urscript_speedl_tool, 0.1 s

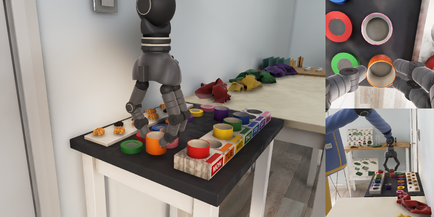R -14 218 552, 0 100 0, 82 0 -57, 39, tips 0 -31 176, 15 30 178, -15 31 178. Camera 274, 0 28 96, 100 -1 0

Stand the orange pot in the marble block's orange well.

speedl(in_tool([0.052, 0.073, -0.151, 0.00, 0.00, 0.00]), a=5)
rq_move(215)
set_thumb([0.000, 0.012, -0.005])
set_index([0.000, -0.011, -0.006])
set_middle([0.000, 0.000, 0.000])
